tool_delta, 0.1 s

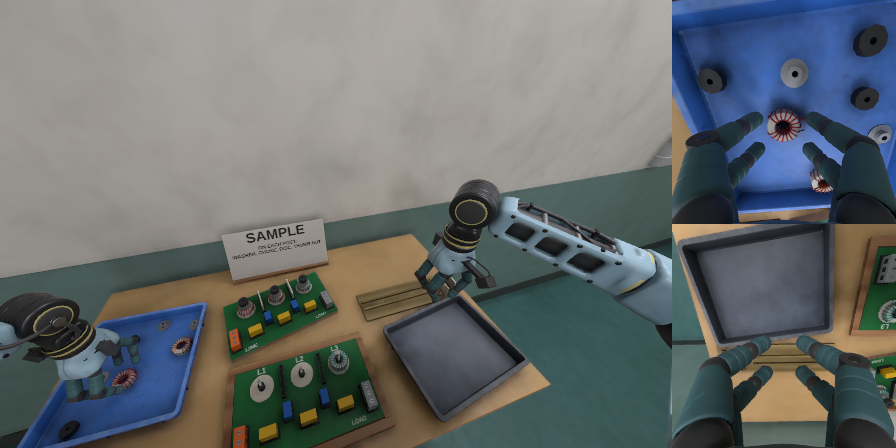R 231 412 325, 0 100 0, -96 0 -28, 24, tips 19 -20 131, 19 20 131, -19 20 131, -19 -21 131. L -473 548 204, 0 100 0, -11 0 99, 42, tips 19 29 131, 19 -29 131, -19 -29 131, -19 29 131. Base. Camera 588, 0 58 81, 100 0 0

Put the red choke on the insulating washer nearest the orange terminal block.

R500500500500500500500t500500500i500500500m500499500r500500500 L500500515500500500499t500500500i500500500m500500500r500500500 B500500500
